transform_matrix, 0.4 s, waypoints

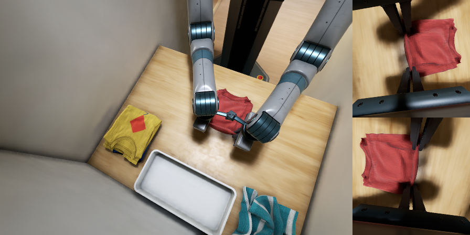R 544 -67 22, -9 2 -100, 98 -15 -10, 8. L 564 68 22, -12 -14 -98, -98 15 10, 8. Camera 789 -23 812, -27 -21 -94, -31 94 -12
right matrix: 0.153 0.984 -0.094 0.544 0.988 -0.152 0.016 -0.067 0.001 -0.096 -0.995 0.022; gripper: 0.008
left matrix: -0.138 -0.983 -0.117 0.564 -0.978 0.154 -0.138 0.068 0.154 0.096 -0.983 0.022; gripper: 0.008

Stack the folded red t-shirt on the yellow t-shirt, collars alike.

right matrix: 0.154 0.912 0.379 0.592 0.988 -0.137 -0.072 -0.077 -0.014 0.386 -0.922 0.142; gripper: 0.007
left matrix: -0.216 -0.910 0.354 0.613 -0.965 0.144 -0.218 0.058 0.147 -0.389 -0.910 0.143; gripper: 0.007
